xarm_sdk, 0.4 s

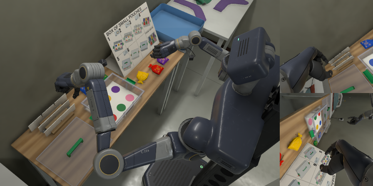R 500 -259 193, 81 -7 -58, 8 100 0, 24, tips 15 18 124, 16 70 125, 6 44 73, -10 40 66, -22 39 59. L 605 279 302, 7 14 -99, -100 0 -7, 18, tips 15 -21 125, 16 -64 126, 6 -44 74, -10 -40 66, -22 -39 60. Base. Camera 97 636 1086, 28 -54 -79, -83 -55 9
right.set_servo_cartesian([500.2, -259.1, 193.2, 179.7, 54.8, 175.0])
right.set_gripper_position(213)
right.move_thumb(15.2, 17.5, 124.1)
right.move_index(15.7, 69.5, 124.7)
right.move_middle(6.0, 43.7, 73.3)
right.move_ring(-10.2, 40.3, 65.5)
right.move_little(-21.5, 38.9, 58.6)
left.set_servo_cartesian([605.3, 278.6, 301.8, -176.1, 8.0, -89.3])
left.set_gripper_position(157)
left.move_thumb(15.2, -21.3, 124.5)
left.move_index(15.6, -64.3, 125.6)
left.move_middle(6.5, -43.6, 74.1)
left.move_ring(-10.1, -40.4, 65.9)
left.move_little(-21.8, -39.0, 60.1)
base.move(0.0, 0.0, 0.0)

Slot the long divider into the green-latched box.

right.set_servo_cartesian([500.2, -259.1, 193.1, 179.7, 54.8, 175.0])
right.set_gripper_position(215)
right.move_thumb(15.2, 18.8, 124.4)
right.move_index(15.2, 74.2, 125.5)
right.move_middle(6.0, 43.3, 74.6)
right.move_ring(-10.1, 40.2, 66.2)
right.move_little(-21.4, 38.9, 59.5)
left.set_servo_cartesian([642.3, 285.3, 286.2, -174.0, 11.1, -88.7])
left.set_gripper_position(0)
left.move_thumb(15.8, -33.3, 123.0)
left.move_index(16.6, -55.2, 123.2)
left.move_middle(6.5, -43.7, 73.0)
left.move_ring(-10.2, -40.5, 64.9)
left.move_little(-21.2, -39.0, 59.0)
